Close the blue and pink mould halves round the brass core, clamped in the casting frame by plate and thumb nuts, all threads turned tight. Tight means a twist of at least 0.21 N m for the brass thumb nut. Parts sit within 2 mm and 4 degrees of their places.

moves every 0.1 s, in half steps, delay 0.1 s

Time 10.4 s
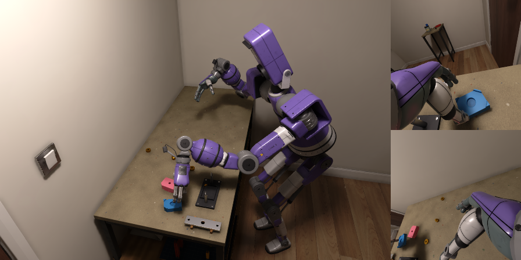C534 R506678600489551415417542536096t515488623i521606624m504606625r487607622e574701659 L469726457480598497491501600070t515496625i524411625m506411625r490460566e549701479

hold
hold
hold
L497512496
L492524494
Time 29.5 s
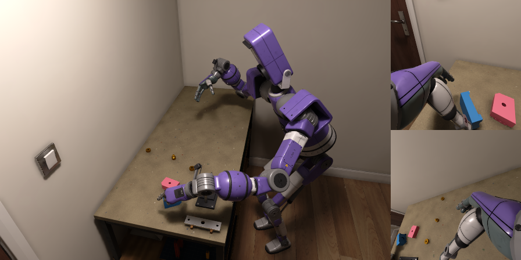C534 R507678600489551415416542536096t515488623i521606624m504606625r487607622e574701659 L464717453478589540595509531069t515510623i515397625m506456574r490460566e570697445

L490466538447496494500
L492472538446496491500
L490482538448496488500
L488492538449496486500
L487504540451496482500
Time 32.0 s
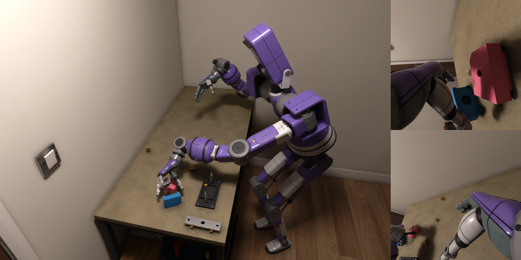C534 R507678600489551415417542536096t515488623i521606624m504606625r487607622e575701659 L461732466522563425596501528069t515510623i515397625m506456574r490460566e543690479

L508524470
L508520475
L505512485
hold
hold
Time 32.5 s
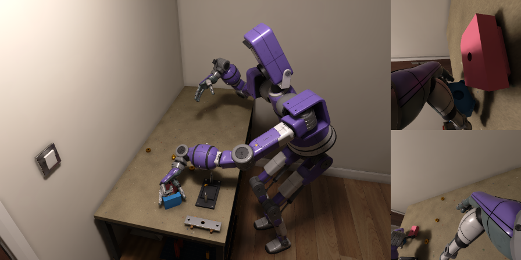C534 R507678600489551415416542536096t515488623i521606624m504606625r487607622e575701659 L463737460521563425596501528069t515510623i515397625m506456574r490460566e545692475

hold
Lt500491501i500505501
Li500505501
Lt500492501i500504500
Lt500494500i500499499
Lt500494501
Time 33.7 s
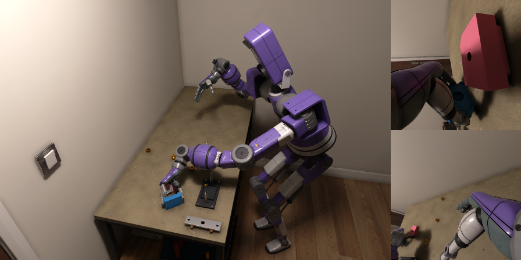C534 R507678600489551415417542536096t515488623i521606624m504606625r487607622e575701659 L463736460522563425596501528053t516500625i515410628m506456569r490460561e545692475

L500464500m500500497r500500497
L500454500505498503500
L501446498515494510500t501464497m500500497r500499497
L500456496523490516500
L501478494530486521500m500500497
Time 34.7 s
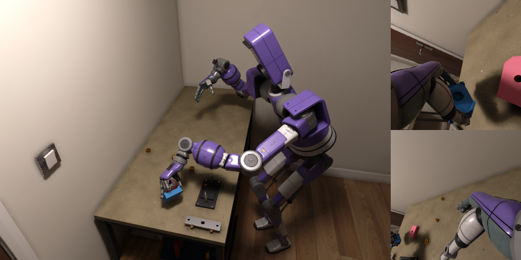C534 R507678600489551415416542536096t515488623i521606624m504606625r487607622e574701659 L463725459507592461586514549053t515500625i516410628m506455563r490458556e551692462

L504500493535486524500
L505502494534484526500
L505502494534486526500
L505504494534486526500
L504504493535486524500e533520478
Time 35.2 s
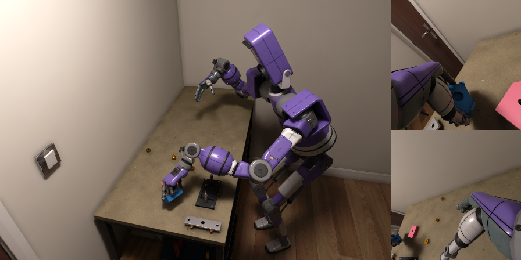C534 R507678600489551415416542536096t515488623i521606624m504606625r487607622e574701659 L464726459484599495574515566053t515500625i516410628m506455563r490458556e560698455

L504504496535486524500e535520479
L505504494534484526500
L505506494534484526500
L505506494534486526500t503465498r500499499
L504508496534486526500
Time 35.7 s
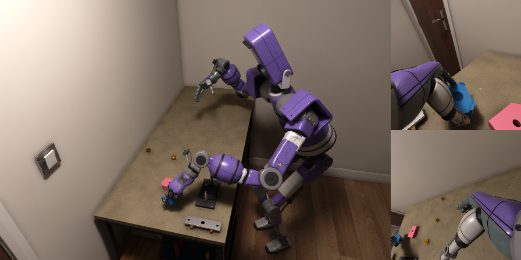C534 R507678600489551415416542536096t515488623i521606624m504606625r487607622e574701659 L464727458462590521562508578053t515500625i516410628m506455563r490457556e570705452

L504510496535486524500
L504526496528488521500
L504550497516492512500
L502558501506498505500
L500550500e510512507
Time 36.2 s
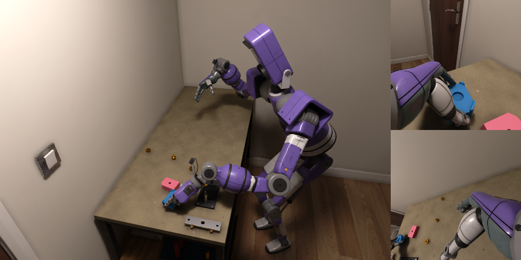C534 R507678600489551415417542536096t515488623i521606624m504606625r487607622e574701659 L464736458447578534554500584053t516500625i515410628m506455563r490457555e577713454

L500532500e505506503
L501516498e502502501
hold
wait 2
Lt500482501i499511501
L500510500t499500500i500499500
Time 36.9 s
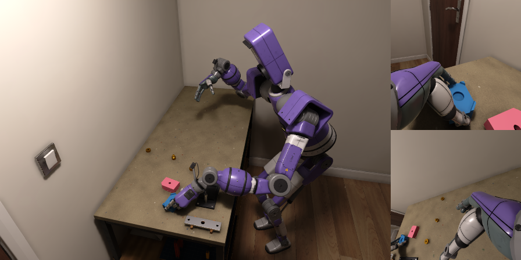C534 R507678601489551415416542536096t515488623i521606624m504606625r487607622e574701659 L464739458446577534554502584054t516501625i517410628m506455563r490457555e578714454

Lt500501500
Lt500501500i500498499
Lt501501500i500498499
L502500501t501501500
L509488496t501502500i500497499
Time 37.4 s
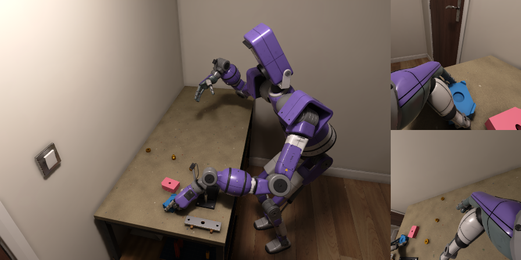C534 R507678600489551415416542536096t515488623i521606624m504606625r487607622e574701659 L464740458447577534554501584058t516505624i517409628m506455563r490457555e578714454

L520474487
L527460482i499495499
L529456481t499503500i499493499m500501503r500501503
L529458481t499504500i499491498m500501507r500501505
L524464483i499492498m500502507r500501505
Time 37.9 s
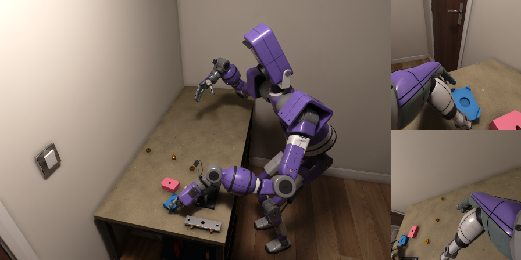C534 R507678600489551415416542536096t515488623i521606624m504606625r487607622e574701659 L470731454447578534554501584064t516509624i516405627m506456565r490457557e583711448

L513480491i499494498m500500506r500501505
Li499496499m500500504r500501505
Lm500500503r500501504
Li500497499m500500502r500501503
hold
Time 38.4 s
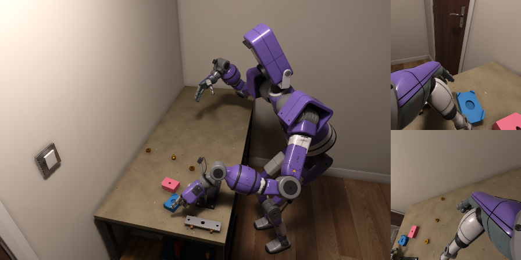C534 R507678600489551415416542536096t515488623i521606624m504606625r487607622e574701659 L473727452447578534554500584068t516510623i515397625m506457573r490459565e585710446

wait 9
Li501499500m500500505
Lt499501500i504499500m499495523
Li507498500m498472544
Lt500501500i507499500m497448543
Lt500501500m498446526
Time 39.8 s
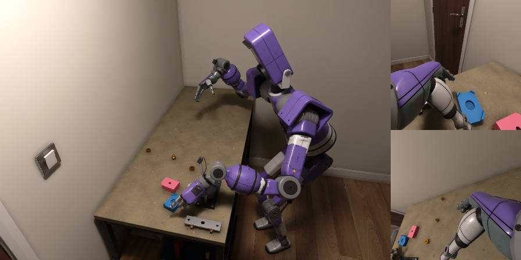C534 R507678600489551415416542536096t515488623i521606624m504606625r487607622e574701659 L473727452447578534554500584078t515511623i521395625m504442611r490460566e585710446

Lm503467506
Lm503484500
hold
hold
L497500501497508501500t500494501i500505501m500501499
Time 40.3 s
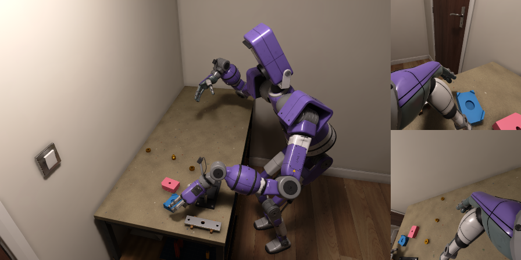C534 R507678600489551415416542536096t515488623i521606624m504606625r487607622e574701659 L473727452447578534554500584096t515512623i524394624m506394626r490460566e585710446

L495500502492516498500t500488501i500510501m500507499
L493498501487526496500t500485501i500514501m500512500
L491498504484536496500t500494500i500511500m500513500
L488500505481542497500t500495500i500504500m500506500e491466478
L487500505478546496500i500502500m500505500
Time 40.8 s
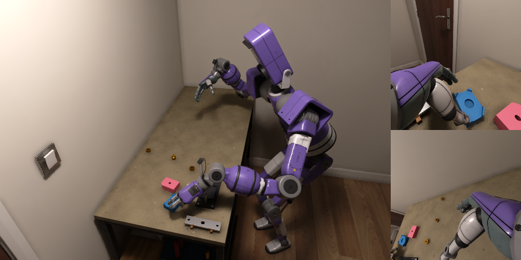C534 R507678600489551415416542536096t515488623i521606624m504606625r487607622e574701659 L471728453457583537573507568075t515498624i524410626m506407625r490460566e583704442

L488498505478546496500t500491500i500502500m500502500
L487498507478546496500t500499500i500501500m500502500
L487500507477548497500m500501500
L487500507477548497500
L487500507478548496500
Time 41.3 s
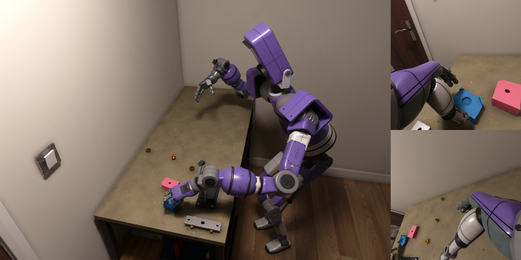C534 R507678600489551415417542536096t515488623i521606624m504606625r487607622e575701659 L468728455476592532595515528069t515495624i524411626m506410625r490460566e576696440

L487500509476548495500
L487498509476548495500
L488500510478546496500
L489500508475548496500
L489500508475548496500
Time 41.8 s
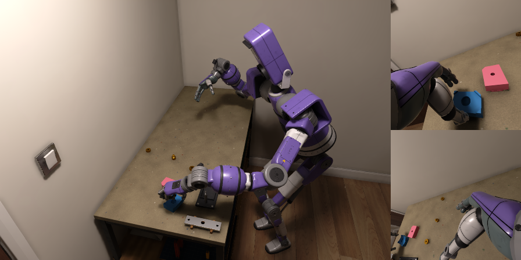C534 R507678600489551415417542536096t515488623i521606624m504606625r487607622e575701659 L466728457492598519598511481070t515495624i524411626m506410625r490460566e565690445

L489500508478544496500
L489500508479540496500
L492500507484532496500
L496500504488524496500
L497500501494514499500
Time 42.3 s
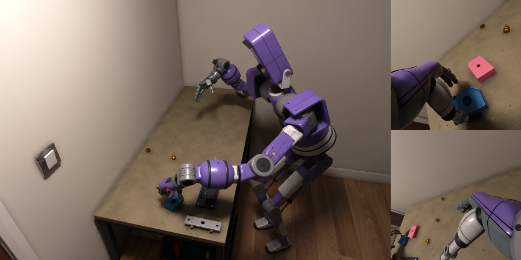C534 R507678600489551415417542536096t515488623i521606624m504606625r487607622e574701659 L463728458500600501583500444070t515495624i524411626m506410625r490460566e554684453

hold
L500500500
hold
L500502500
L502512501
L504524502
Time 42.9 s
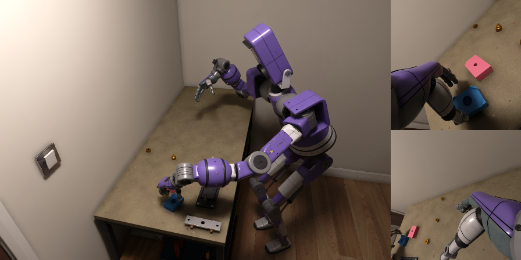C534 R507678600489551415416542536096t515488623i521606624m504606625r487607622e575701659 L463729458500600500582500443070t515495624i524411626m506410625r490460566e554684453

L503534504
L502538505
L502536505
L503530504
L504518502
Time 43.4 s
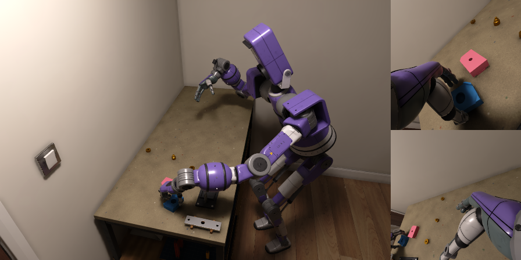C534 R507678600489551415417542536096t515488623i521606624m504606625r487607622e575701659 L464738459500600500582500443070t515495624i524411626m506410625r490460566e555688455

hold
L500500500
hold
Lt500497500i500502500m500503500
Lt500495500i500504500m500505500
Lt500495500i500504500m500505500
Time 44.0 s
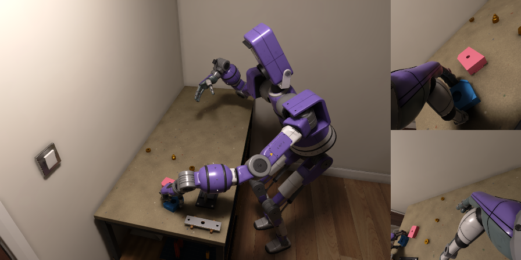C534 R507678600489551415416542536096t515488623i521606624m504606625r487607622e575701659 L464739460500600500582500443065t515493624i524413626m506413625r490460566e555689455

Lt500495500i500504500m500505500
Lt500495500i500505500m500505500
Lt500496500m500505500
Lt500496500i500505500m500505500
Lt500501500i500505500m501500500
Lt500499500i500501500m500501500
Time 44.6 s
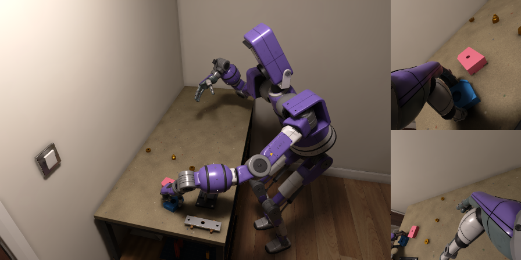C534 R507678600489551415416542536096t515488623i521606624m504606625r487607622e575701659 L464739460500600500582500443054t515489624i524420626m506420625r490460566e555689455

Lt500486499i500505500m500506499r500500499
Lt502471495i499511498m499513497r500500497
Lt503464491i498516497m499516495
L499498502m500517495r500500497
L499494502t502465491i499519497m500519495r500500497
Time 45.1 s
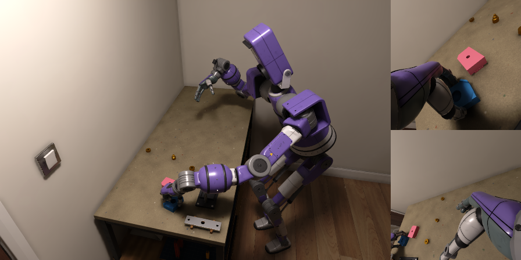C534 R507678600489551415416542536096t515488623i521606624m504606625r487607622e575701659 L464739460500600500582500443050t516485624i523420625m506421625r490460563e555689455

L500486500
L501470498r500500497
L503454499499498502500
L518436504498494508500m499518495r500499497e538494454
L537424512496492516500
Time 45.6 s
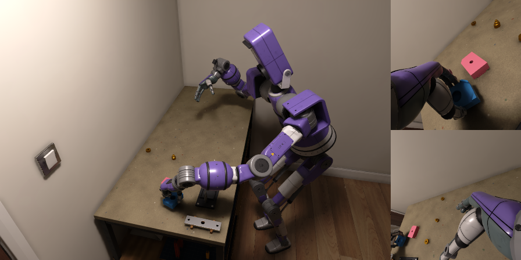C534 R506678601489551415417542536096t515488623i521606624m504606625r487607622e575701659 L465729460497600499583502445050t515486625i524421626m506421625r490459558e559687449

L555424516496490525500
L564422520496486530500t503465490r500499499
L576428527497484528500
L587432532498482521500
L593464533504480500500r499499499
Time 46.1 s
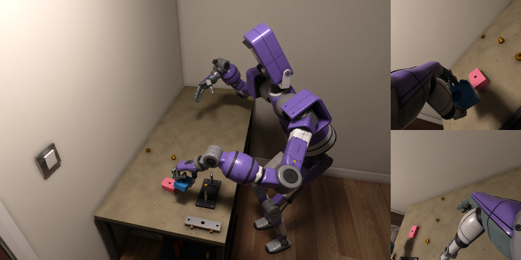C534 R507678600489551414416542535096t515488623i521606624m504606625r487607622e575701659 L483709466474596493587520456050t515486624i524421626m506421625r490458557e583687433

L596500532509478478500
L586534529512480466500
L569558523512484466500
L547574514509488473500e516510499
L521576506504494487500e512516504
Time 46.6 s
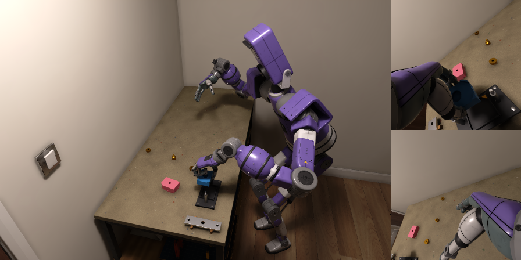C534 R507678600489551415416542536096t515488623i521606624m504606625r487607622e575701659 L504719473498600499596502472050t515486624i524421626m506421625r489457556e591688429

L506570501503498495500e512520504
L502560501e509518504
L500536500
hold
L500502500
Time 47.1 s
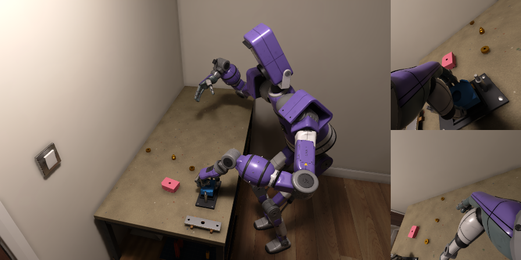C534 R507678600489551415416542536096t515488623i521606624m504606625r487607622e574701659 L505732474500600500596500473050t515486624i524421626m506421625r489457556e594691430

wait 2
L500504500
L503508499
L503512499
L502516501
L500518500t504465490i498518496
